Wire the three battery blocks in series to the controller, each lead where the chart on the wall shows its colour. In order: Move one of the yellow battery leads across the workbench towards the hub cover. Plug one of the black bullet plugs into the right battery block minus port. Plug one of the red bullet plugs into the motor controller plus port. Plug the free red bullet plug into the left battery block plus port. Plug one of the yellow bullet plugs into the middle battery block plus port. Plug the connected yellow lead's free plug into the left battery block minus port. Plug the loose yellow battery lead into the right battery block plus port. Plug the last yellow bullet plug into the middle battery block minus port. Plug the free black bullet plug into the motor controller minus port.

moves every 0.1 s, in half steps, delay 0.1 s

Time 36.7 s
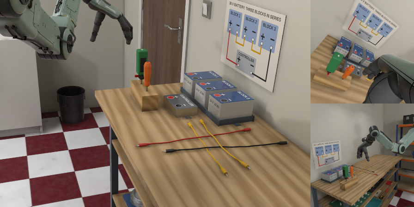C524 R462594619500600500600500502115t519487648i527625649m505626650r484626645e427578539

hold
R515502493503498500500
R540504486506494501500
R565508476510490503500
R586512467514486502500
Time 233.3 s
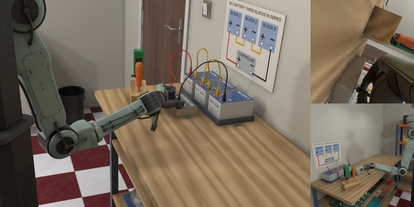C524 R534654611585525547452500588000t522544628i525567630m508554576r487552567e433644507

R500528497t504519490
R500526497497500500500
R500520497t504519488i505481487
R499514498
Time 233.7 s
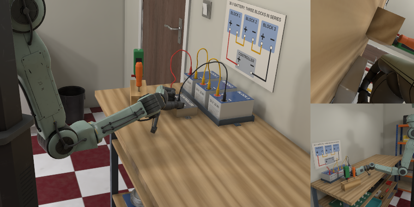C524 R534656611585525547452500588000t521544628i525567630m508554576r487552567e433644507

R499508498
R498500501
R498494501
hold
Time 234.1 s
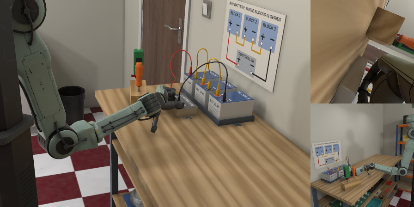C524 R534656611585526546452500588000t522544628i525567630m508554576r487552567e433644507

hold
R500498500t502515492i503485491
R500502500t500505497i501494497
R500500500t500499500i499500500
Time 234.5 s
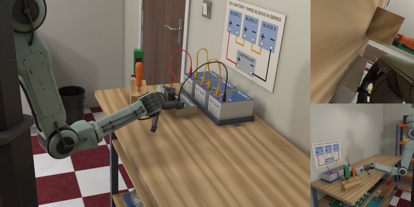C524 R534655611585526546452501588000t522544628i525567630m508554576r487552567e433644507

Ri499501500
Rt500499500
R502498499i500501500
R499496498t500497500i499503500
R492494496t500492501i499508499m500499504r500499504
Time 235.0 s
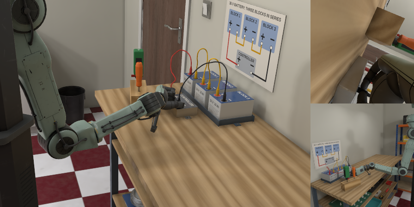C524 R534655611585526546452501588001t522542628i524569631m508554576r487552567e432644507

R480488488t500490501i498512499m500498508r500498506
R470482478t500489501i498512500m500498509r500499506
R464472470t500490501i499510501m500499508r500499507
R461462467t500490502i499509500m500500505r500499506
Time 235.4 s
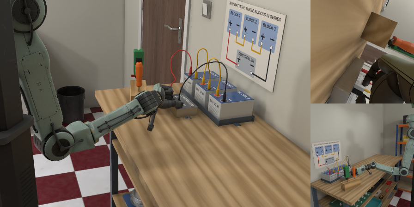C524 R530653608585526546452501588016t522532629i523581630m508552583r487550572e429645505

R461448464t500494500m500500503r500499505
R465436462t500497499m500500502
R470426462
R477420467
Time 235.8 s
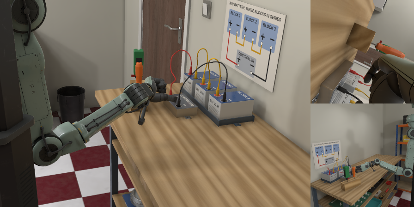C524 R521642600585526546452501588029t522523629i522589630m508552589r487549579e422646499

R483430475
R489448483
R495472491
R500490497
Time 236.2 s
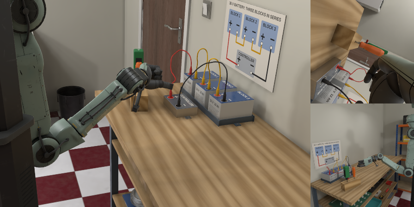C524 R517627594585526546452501588029t522523629i522590630m508552589r487549579e421646498

hold
hold
hold
hold
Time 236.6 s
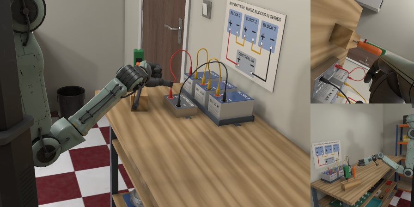C524 R517625594585526546452501588029t522523629i522590630m508552589r487549579e421646499

hold
hold
hold
hold
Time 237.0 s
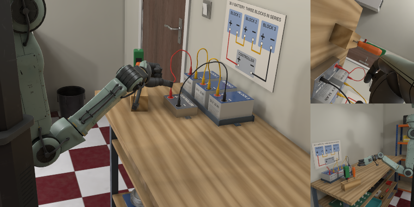C524 R517626594585526546452501588029t522523629i522590630m508552589r487549579e421646499

hold
hold
hold
hold
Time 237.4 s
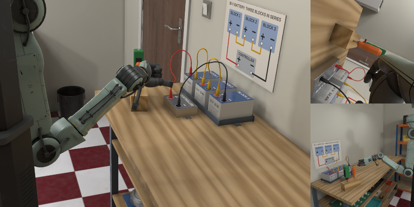C524 R517626594585526546452501588029t522523629i522590630m508552589r487549579e421646499

done
